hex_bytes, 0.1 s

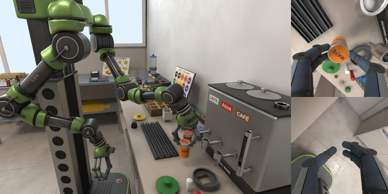R -197 618 617, 12 78 -61, -51 -48 -71, 12, tips 0 -15 146, 12 14 147, -12 14 147. L 182 455 657, 0 100 0, 91 0 -41, 40, tips 0 28 144, 12 -29 146, -12 -29 146. Base. Camera 1358, 0 34 94, 100 0 0

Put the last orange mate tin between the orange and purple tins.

800800800800800800E7C8008008008008008008008008008C97AC74C7FC80078ACC3800800800800800800800800800800800800
